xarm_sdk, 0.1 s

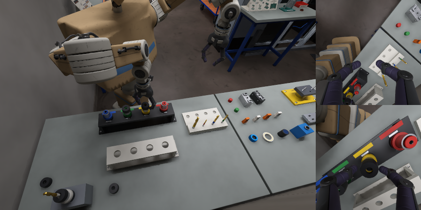R 257 -138 154, 0 -1 -100, 99 17 0, 48, tips 0 -32 146, 0 32 146. L 417 210 291, 0 0 -100, 100 -3 0, 33, tips 0 25 146, 0 -25 147. Base. Camera 554 -449 738, -34 49 -81, 81 59 2
right.set_servo_cartesian([257.2, -137.5, 154.3, -179.9, 0.4, 99.7])
right.set_gripper_position(322)
right.move_thumb(0.0, -32.5, 145.7)
right.move_index(0.0, 31.9, 146.1)
left.set_servo_cartesian([417.4, 209.6, 290.9, 179.8, 0.0, 88.4])
left.set_gripper_position(224)
left.move_thumb(0.0, 25.1, 145.5)
left.move_index(0.0, -24.7, 146.6)
base.move(0.0, 0.0, 0.0)

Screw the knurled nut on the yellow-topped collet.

right.set_servo_cartesian([257.1, -137.5, 153.8, -179.8, 0.4, 105.9])
right.set_gripper_position(324)
right.move_thumb(0.0, -31.9, 145.7)
right.move_index(0.0, 31.5, 146.1)
left.set_servo_cartesian([417.4, 209.5, 290.9, 179.9, -0.1, 88.4])
left.set_gripper_position(227)
left.move_thumb(0.0, 25.8, 145.8)
left.move_index(0.0, -25.6, 146.5)
base.move(0.0, -0.1, 0.0)
